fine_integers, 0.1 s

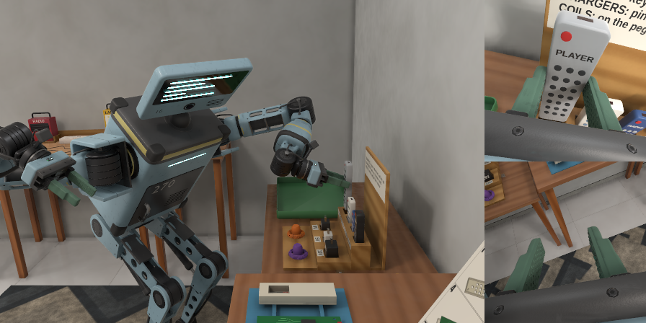R 336 -449 319, 73 32 -60, 40 -92 1, 50. L 634 273 184, 77 54 -34, 57 -82 0, 42. Base. Camera 1185 -879 643, -62 73 -29, 77 63 -5
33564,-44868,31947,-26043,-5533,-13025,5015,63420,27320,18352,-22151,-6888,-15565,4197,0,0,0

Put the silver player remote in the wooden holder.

33564,-44859,31953,-26042,-5535,-13029,5015,63454,27428,17801,-22148,-6911,-15576,3032,3,8,0
